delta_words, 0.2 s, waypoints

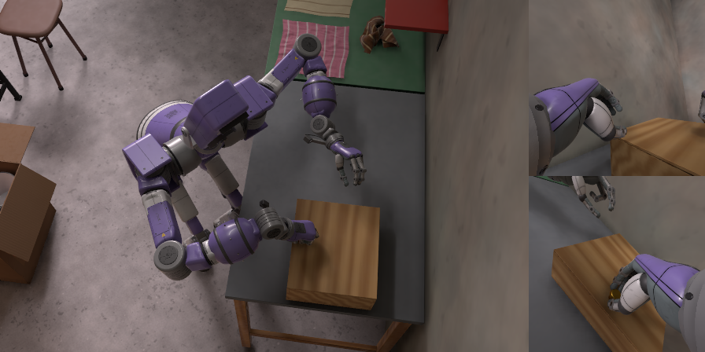R 102 1659 706, 1 100 -1, 98 0 21, 19, tips 16 30 124, 24 63 125, 6 64 125, -10 43 55. L 267 1616 889, 15 48 -86, -63 72 30, 30, tips 15 -24 124, 23 -69 126, 6 -70 125, -10 -40 66. Base. Camera 2583, -1 87 49, 100 1 0

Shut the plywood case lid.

R down 1 tipaway 0 open 3t500498500i500502500m500502500r500499501 L right 0 open 1t500500500i500500500m500501501r500500500 B500500500
